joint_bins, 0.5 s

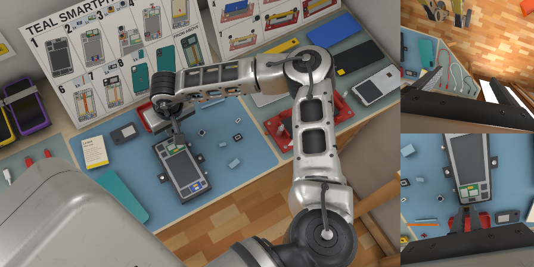R joints 86 41 -108 95 -96 70 -123, 455 -196 56, 0 0 -100, 3 100 0, 12. L joints -20 126 33 129 -58 76 -129, 319 248 288, 0 0 -100, 0 100 0, 110. Torso joints 437. Base. Camera 72 -38 981, 33 -21 -92, -54 -84 0

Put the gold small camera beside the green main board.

123 114 127 147 115 128 171 21 128 128 128 128 128 128 128 255 128 128 128 128
